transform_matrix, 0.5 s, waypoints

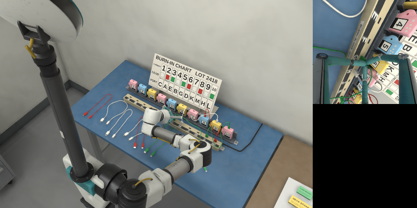R 698 42 820, 68 -7 -73, 72 -7 68, 1, tips 0 -3 164, 7 4 167, -7 4 167. Base. Camera -284 -604 2300, 51 41 -75, 59 -81 -4
matrix: 0.102 0.725 0.681 0.698 0.995 -0.075 -0.070 0.042 0.001 0.685 -0.729 0.820; gripper: 0.001; thumb: 0.000 -0.003 0.164; index: 0.007 0.004 0.167; middle: -0.007 0.004 0.167
base: 0.000 0.000 0.000

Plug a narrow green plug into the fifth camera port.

matrix: 0.094 0.717 0.691 0.689 0.996 -0.062 -0.071 0.042 -0.008 0.694 -0.720 0.830; gripper: 0.017; thumb: 0.000 -0.015 0.167; index: 0.013 0.007 0.168; middle: -0.013 0.007 0.168
base: 0.001 0.000 0.000
